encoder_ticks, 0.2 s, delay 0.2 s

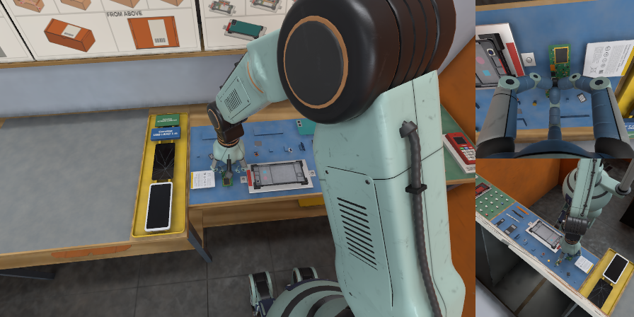R joints -24 29 110 -5 33 -28, 405 191 856, -1 1 -100, 56 83 1, 7, tips 0 -13 133, 10 8 134, -8 5 132. Torso joints 254. Base. Camera 42 203 1488, 53 -6 -85, -10 -99 0
1779,2373,3299,1989,2429,1731,7,0,-13,133,10,8,134,-8,5,132,254,0,0,2048

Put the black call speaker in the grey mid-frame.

1863,2317,3422,1985,2361,1621,0,0,-9,131,6,1,130,-7,5,132,254,0,0,2048
